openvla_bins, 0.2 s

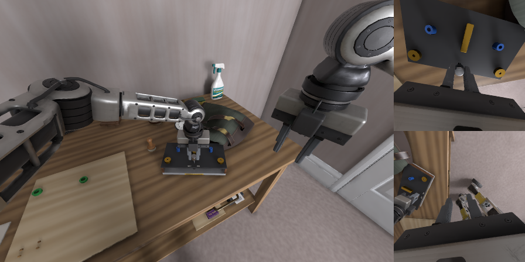R 199 44 302, 0 76 65, 71 45 -54, 34. L -12 102 561, 0 77 64, 100 2 -2, 20. Base. Head 6 40. Camera 1314, 0 -77 -64

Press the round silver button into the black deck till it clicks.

128 128 128 128 128 128 79 128 130 130 128 128 128 0 128 128 128 128 128
